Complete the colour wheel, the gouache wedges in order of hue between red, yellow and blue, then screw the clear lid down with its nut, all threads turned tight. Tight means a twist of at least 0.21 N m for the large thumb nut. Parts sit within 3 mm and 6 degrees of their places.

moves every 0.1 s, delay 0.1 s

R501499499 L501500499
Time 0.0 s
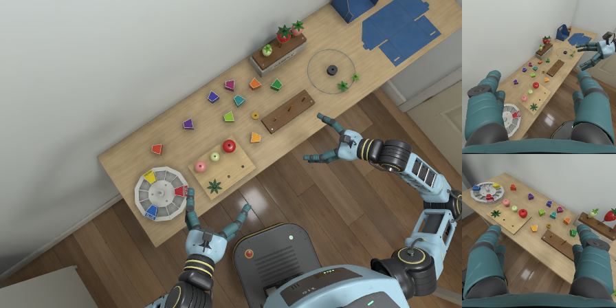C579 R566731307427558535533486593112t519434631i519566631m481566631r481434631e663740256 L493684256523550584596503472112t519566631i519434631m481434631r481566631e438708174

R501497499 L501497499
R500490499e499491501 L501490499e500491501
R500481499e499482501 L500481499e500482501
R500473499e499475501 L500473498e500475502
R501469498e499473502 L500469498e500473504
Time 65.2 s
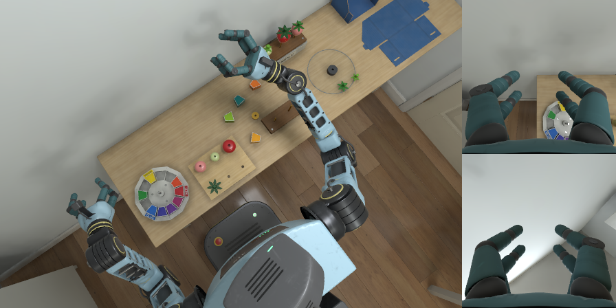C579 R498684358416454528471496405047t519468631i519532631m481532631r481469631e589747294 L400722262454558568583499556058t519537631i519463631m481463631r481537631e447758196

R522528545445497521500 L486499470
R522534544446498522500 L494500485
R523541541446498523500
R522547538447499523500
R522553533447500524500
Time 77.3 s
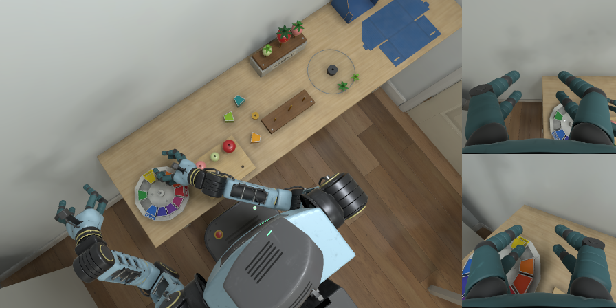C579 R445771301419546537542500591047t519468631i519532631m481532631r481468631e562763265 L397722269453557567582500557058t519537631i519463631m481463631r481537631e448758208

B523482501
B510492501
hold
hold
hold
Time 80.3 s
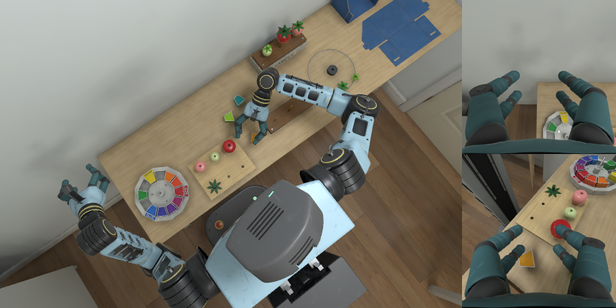C579 R522780321479568430404499528048t519468631i519532631m481532631r481468631e601731326 L397722276453558567582500558058t519537631i519463631m481463631r481537631e448758215

R518523502502487499500
R508513500
R503504499
hold
hold
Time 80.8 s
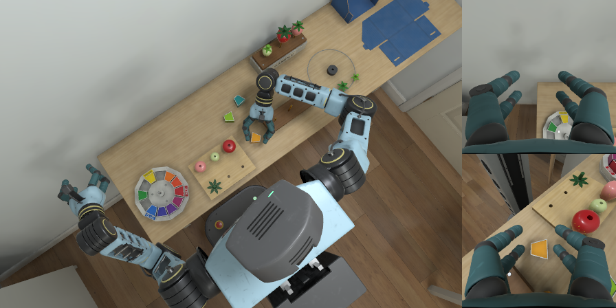C579 R527786322488569429401500517048t519468631i519532631m481532631r481468631e600732326 L397722276453558567582500558058t519537631i519463631m481463631r481537631e448758215

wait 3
R499499498
hold
hold
R500500499
hold
hold
R500507498
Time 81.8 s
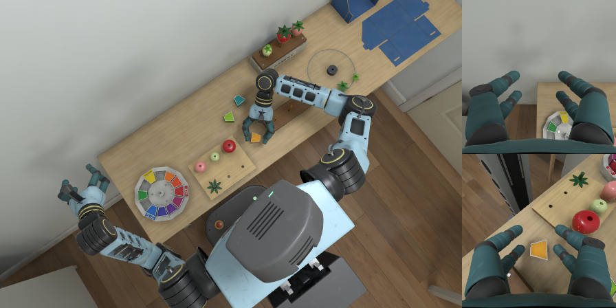C579 R526786322488569429401500517048t519468631i519532631m481532631r481468631e599732326 L397722276453558567582500558058t519537631i519463631m481463631r481537631e448758215

R500514497
R500519497
R501518498
R501512499
hold
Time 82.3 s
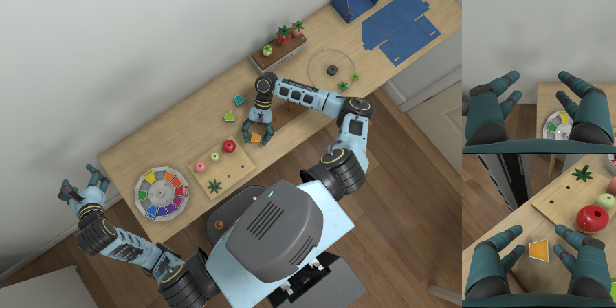C579 R526791321488569429401500517048t519468631i519532631m481532631r481468631e598735325 L397722276453558567582500558058t519537631i519463631m481463631r481537631e448758215

hold
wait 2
Rt500505500i500495500m500495500r500505500
hold
Ri500495500m500495500r500505500
Rt500504500i500495500m500494500r500505500
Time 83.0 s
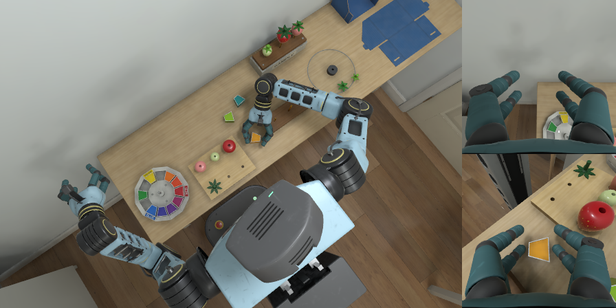C579 R526793321488569429401500517040t519472631i519529631m481529631r481471631e598735325 L397722276453558567582500558058t519537631i519463631m481463631r481537631e448758215

Rt500504500i500495500m500495500r500505500
Rt500504500r500505500
Rt500504499i500493498m500493498r500507498
Rt500511497i500482494m500481494r500518494
Rt500517494i500473489m500471488r500528489
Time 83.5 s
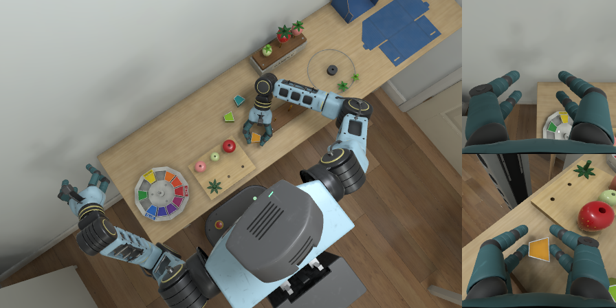C579 R526793321488569429401500517028t519477630i519522630m481523631r481476631e598735325 L397722276453558567582500558058t519537631i519463631m481463631r481537631e448758215

Rt500513495i500479491m500474489r500525490
R500493499t500493503i500512504m500501500r500500501
R500483499
R495469497500502500500
R487456494500506500500
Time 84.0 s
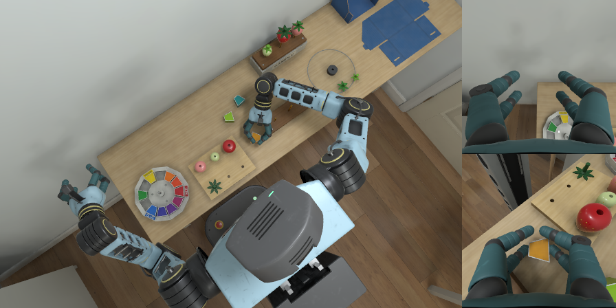C579 R526791321488569429401500517015t519482630i519513628m481523631r481476631e598734325 L397722276453558567582500558058t519537631i519463631m481463631r481537631e448758215

R473453488500512500500t500498500m500499500
R457459481500518500500r500503499
R444471476499524500500m500498500
R436482473499527500500r500503499
R433491472499528501500m500497500r500503499
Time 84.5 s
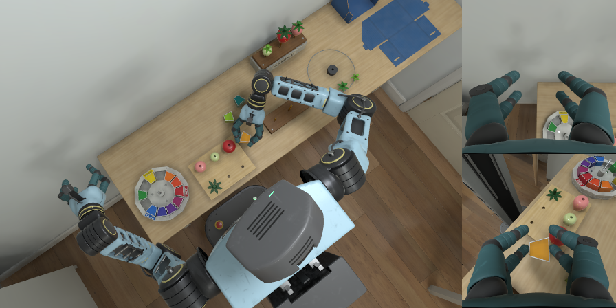C579 R509773315472570434408501540029t519477631i519522631m481524631r481476631e596734326 L397722276453558567582500558058t519537631i519463631m481463631r481537631e448758215

R431496471500529501500
R431498471500530501500
R431498470500530501500m500496499r500503499
R431498470500530502500
R431499470500530502500
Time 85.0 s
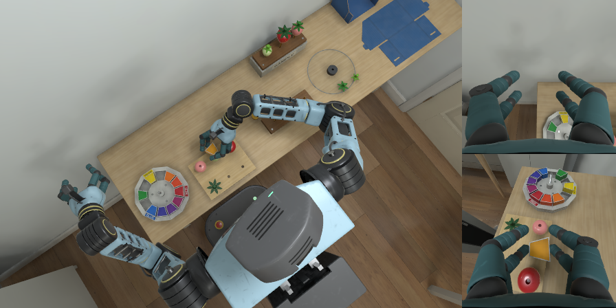C579 R478772304447570452434501575029t519477631i519522631m481524632r481477631e581744323 L397722276453558567582500558058t519537631i519463631m481463631r481537631e448758215

R430500471501530502500m500495499
R430501471501530501500r500504499
R431504471501529501500
R433510471501529501500
R445519475501525501500
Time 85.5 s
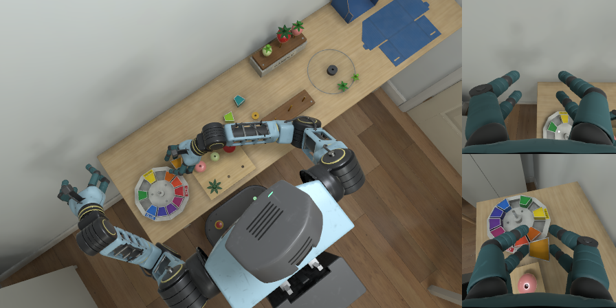C579 R447773293432570479472501596029t519477631i519523631m481523631r481476631e555753311 L397722276453558567582500558058t519537631i519463631m481463631r481537631e448758215

R464529483501517501500e471507469
R483529491501509501500m500495498r500505499
R495519497
hold
R501502499
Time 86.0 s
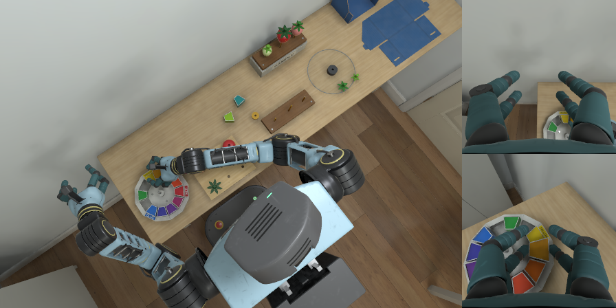C579 R434782288429570493491500600029t519477631i519522631m481523631r481476631e548755302 L397722276453558567582500558058t519537631i519463631m481463631r481537631e448758215

Rm500494499r500506500
hold
hold
Rr500506499
R502499501
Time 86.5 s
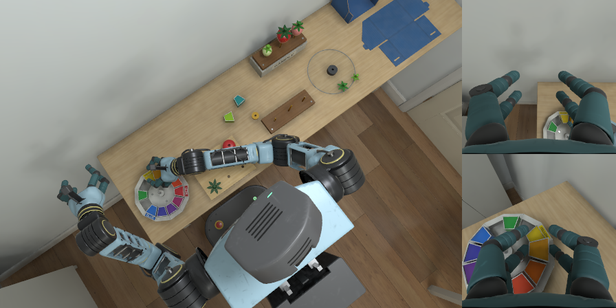C579 R433783287428570494491500600029t519477631i519522631m481523631r481477632e548755302 L397722276453558567582500558058t519537631i519463631m481463631r481537631e448758215

Rr500506498
Rr500507498
R502500500
hold
Rr500507497
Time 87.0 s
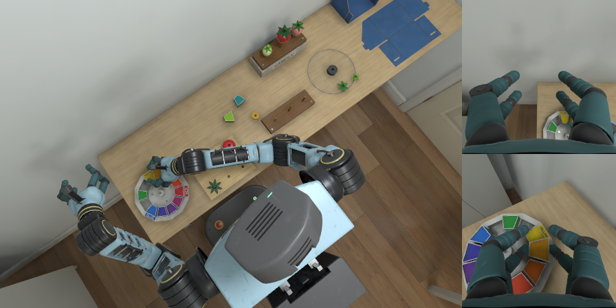C579 R434783288429570494491500600029t519477631i519522631m481523631r481477632e548755302 L397722276453558567582500558058t519537631i519463631m481463631r481537631e448758215

Rm500493498
R501502499
R502508499499498500500
R502513499
R502514499
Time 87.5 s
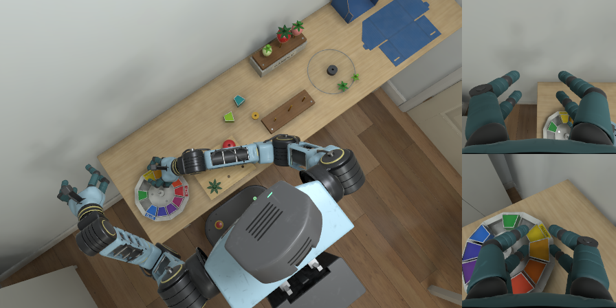C579 R434785287429570492490501599029t519477631i519522631m481523631r481477631e549755302 L397722276453558567582500558058t519537631i519463631m481463631r481537631e448758215

R502513499
R501511499m500492498
R501509500
hold
hold
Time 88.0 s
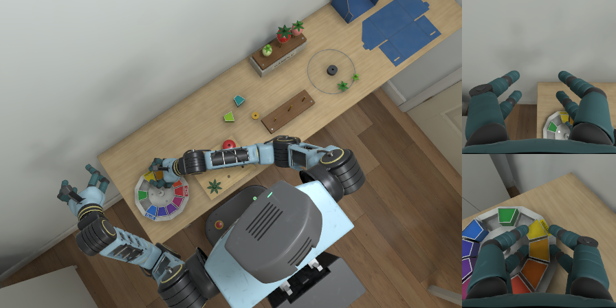C579 R434790287429570492489501599029t519477631i519522631m481523631r481477631e549756301 L397722276453558567582500558058t519537631i519463631m481463631r481537631e448758215

hold
hold
Rt500497500i500503500m500495498r500504499
Rt500491500i500510500m500503499r500497499
Rm500505499r500495499
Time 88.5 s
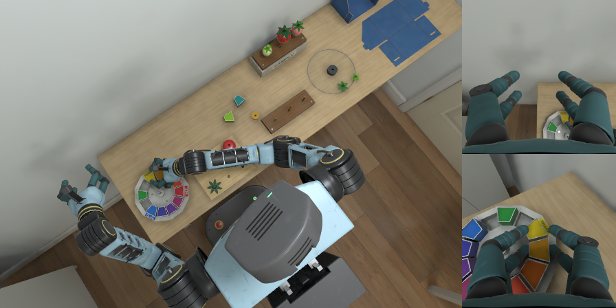C579 R434790287429570492489501599034t519474631i519525631m481524631r481476631e549756301 L397722276453558567582500558058t519537631i519463631m481463631r481537631e448758215

Ri500507500m500506499r500494499
Rm500506500r500494500
Rm500505501r500495501
hold
R501496500
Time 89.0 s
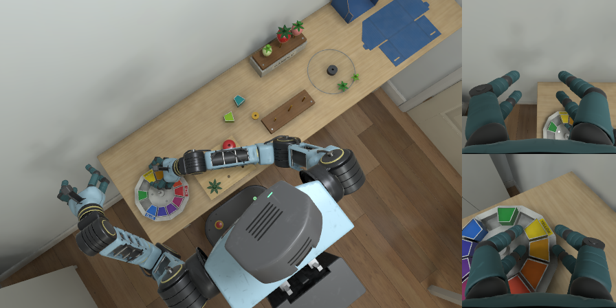C579 R434790287429570492489501599047t519468631i519532631m481531631r481469631e549756301 L397722276453558567582500558058t519537631i519463631m481463631r481537631e448758215

R502491500
R504485502500499500500
R507480506500498500500
R518480518500496499500
R531484532501492498500e525491532
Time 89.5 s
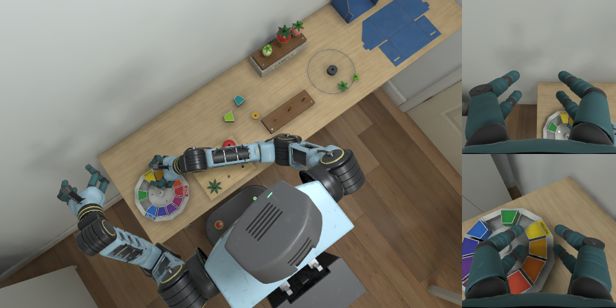C579 R436784290429570490487501599047t519468631i519532631m481532631r481468631e551755304 L397722276453557567582500558058t519537631i519463631m481463631r481537631e448758215

R544490544501489498500e537487540
R551495552501487497500
R555497556501486497500
R556498556501486497500
R556498556501486497500
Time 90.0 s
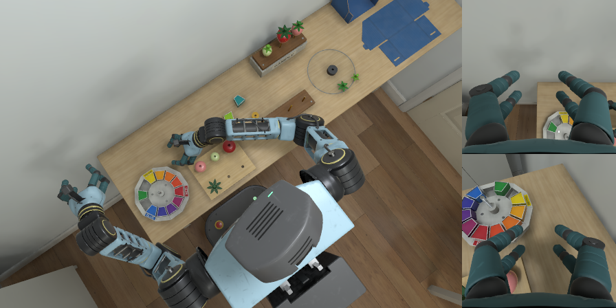C579 R456782308434573480471500596047t519468631i519532631m481532631r481468631e566750318 L397722276453557567582500557058t519537631i519463631m481463631r481537631e448758215

R556499557501486497500
R556499557501486497500
R556500557501486497500
R556500557501486497500
R556500557501486498500
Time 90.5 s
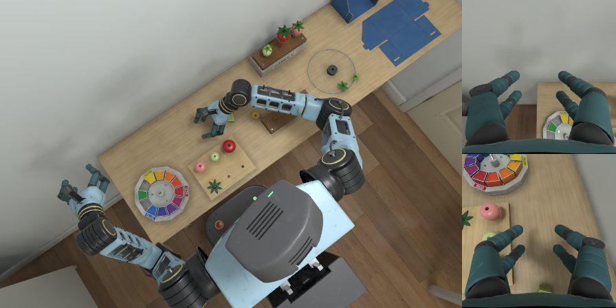C579 R483782335444576467450500587047t519468631i519532631m481532631r481468631e586738328 L397722276453557567582500557058t519537631i519463631m481463631r481537631e448758215

R556501557502486498500
R555502556502486498500
R549506549502488498500
R539511538502490498500
R526511524501493498500
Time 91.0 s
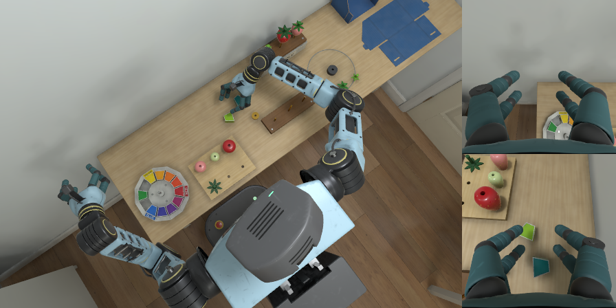C579 R506784357453578459434500575047t519468631i519532631m481532631r481468631e590732331 L397722276453558567582500558058t519537631i519463631m481463631r481537631e448758215

R513507512
hold
hold
hold
hold
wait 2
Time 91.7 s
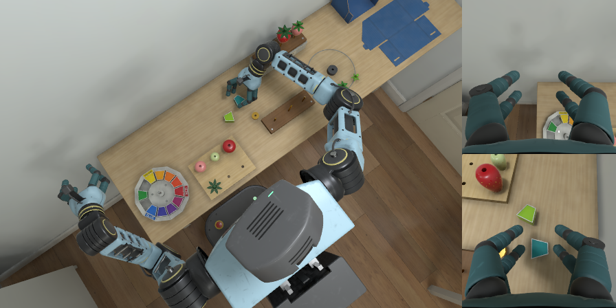C579 R509786360455579458432500573047t519468631i519532631m481532631r481468631e589732331 L397722276453558567582500558058t519537631i519463631m481463631r481537631e448758215

R499499498
hold
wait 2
R500507500
R500514500
R500518499
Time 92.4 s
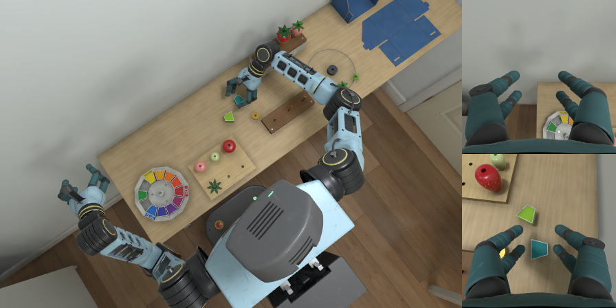C579 R509787360455579458432500573047t519468631i519532631m481532631r481468631e588733331 L397722276453558567582500558058t519537631i519463631m481463631r481537631e448758215

R501518499
R501512499501501500500
hold
hold
hold
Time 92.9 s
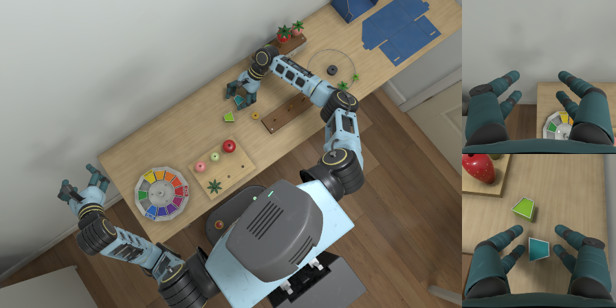C579 R508793360455579459432500574047t519468631i519532631m481532631r481468631e587734330 L397722276453558567582500558058t519537631i519463631m481463631r481537631e448758215

Rt500505500i500495500m500495500r500505500
hold
Rm500495500r500505500
Rt500505500i500495500m500495500r500505500
Rt500504500i500495500m500495500r500505500
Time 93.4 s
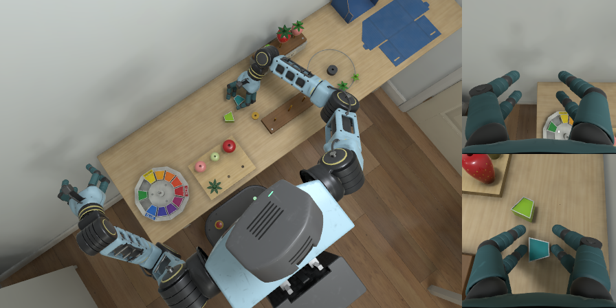C579 R508793360455579459432500574037t519474631i519527631m481527631r481473631e587734330 L397722276453558567582500558058t519537631i519463631m481463631r481537631e448758215

Ri500495499m500494499r500505499
Rt500513496i500480493m500479493r500520493
Rt500504499i500493498m500492498r500507498
Rt500511496i500483494m500481493r500519493
Rt500494503i500509504m500500501r500500501
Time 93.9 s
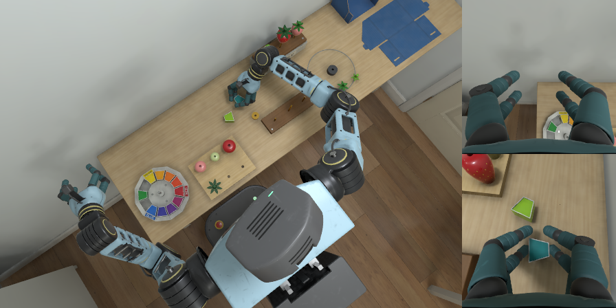C579 R508793360455579459432500574014t519483629i519513628m481522631r481477630e587734330 L397722276453558567582500558058t519537631i519463631m481463631r481537631e448758215

Rt500494502r500501501
R500494499i500512504
R500487499m500499500
R501476499
R501466499m500498499e508487506
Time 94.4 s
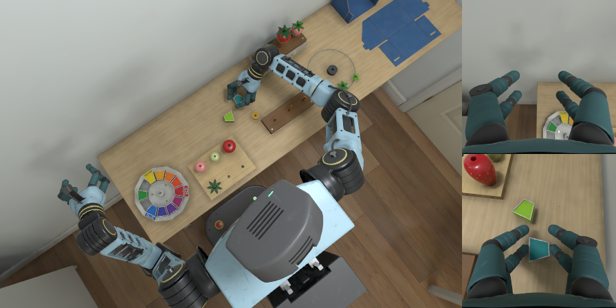C579 R508789360455579459432500574029t519477631i519522631m481524632r481476632e588733331 L397722276453558567582500558058t519537631i519463631m481463631r481537631e448758215

R501458499r500503500
R500457499m500497499
R500469499r500503499
R500484499r500503499
Rm500497499r500504499
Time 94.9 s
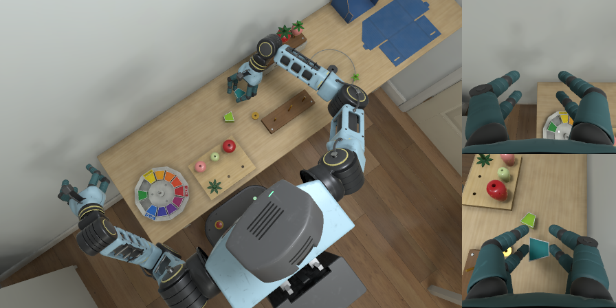C579 R508775360455579459432500574029t519477631i519523631m481524631r481476632e591728333 L397722276453557567582500558058t519537631i519463631m481463631r481537631e448758215

Rm500496499
Rr500504499
Rt500508500i500493500
Rt500510500i500490500
hold
hold
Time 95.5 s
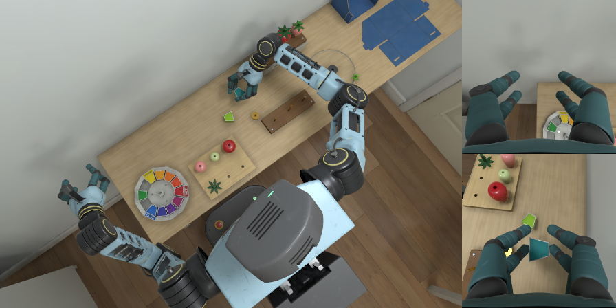C579 R508774360455579459432500574016t519485631i519517631m481524631r481477632e591728333 L397722276453558567582500558058t519537631i519463631m481463631r481537631e448758215

R501499499
hold
hold
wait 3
B499503500
B497512500
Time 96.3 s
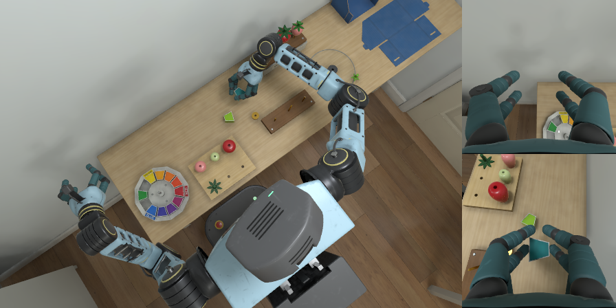C579 R509774360455579459432500574009t519487631i519513631m481524631r481477632e591728333 L397722276453558567582500558058t519537631i519463631m481463631r481537631e448758215

B493524500
B490535499
B487545499
B485553499
B484558500
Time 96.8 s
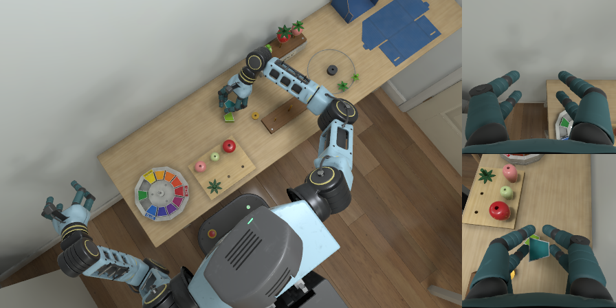C579 R495774343455579459433500574009t519487631i519513631m481524631r481477632e578728316 L384722259453558567582500557058t519537631i519463631m481463631r481537631e435758198

B484560500
B484558499
B485554499
B486549499
B489540500
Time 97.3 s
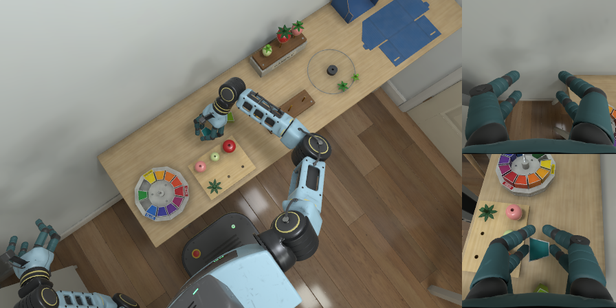C579 R475774318455579459433500574009t519487631i519513631m481524631r481477632e558728291 L363722234453557567582500557058t519537631i519463631m481463631r481537631e414758174

B492529500
B495517500
hold
hold
hold
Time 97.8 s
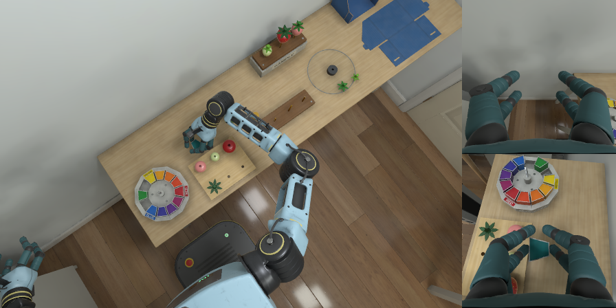C579 R470774312455579459433500574009t519487631i519513631m481524631r481477632e552728284 L358722228453558567582500557058t519537631i519463631m481463631r481537631e409758167

hold
hold
R491495489500508500500
R484492481500516500500
R476491473500525500500
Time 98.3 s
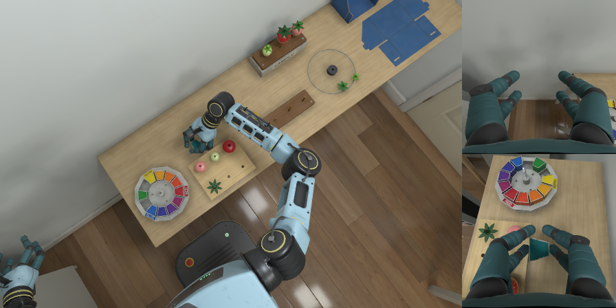C579 R467774309452579463439500579009t519487631i519513631m481524631r481477632e555728283 L358722228453558567582500557058t519537631i519463631m481463631r481537631e409758167

R471493466500530500500
R467495462500533500500
R465496460500534501500
R465497460500535501500
R465498460500535502500
